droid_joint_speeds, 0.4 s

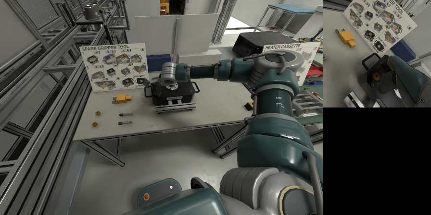R joints 99 49 -111 106 59 -51 61, 589 -133 956, 0 2 -100, 98 19 1, 16, tips 13 25 124, 16 68 125, 7 45 66, -10 42 58, -22 41 53. Torso joints 707. Base. Head -17 52. Camera 126 -26 1421, 59 -18 -79, -29 -96 0

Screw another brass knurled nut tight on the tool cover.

[0.00, 0.00, 0.00, 0.00, 0.00, 0.00, 0.00, 0.97, -0.030, 0.027, 0.000, 0.027, -0.026, 0.000, 0.000, 0.000, 0.007, 0.000, 0.000, 0.003, 0.002, 0.000, 0.005, 0.000, 0.000, 0.000, 0.000, 0.00, 0.00]
